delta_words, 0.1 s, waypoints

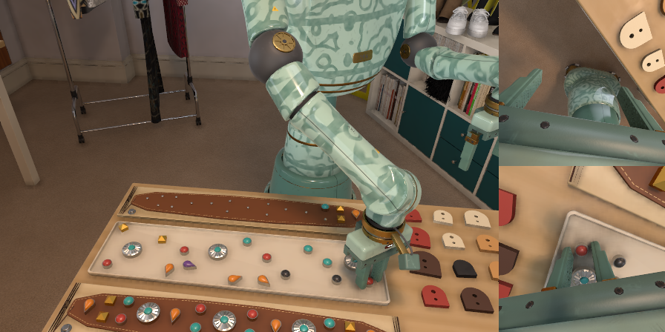R 222 608 504, 0 100 0, -89 0 -46, 27. L 544 527 791, 0 100 0, -88 0 -48, 110. Base. Camera 628, 0 57 82, 100 1 0

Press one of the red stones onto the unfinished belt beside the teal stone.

R right 0 tipaway 0 L right 0
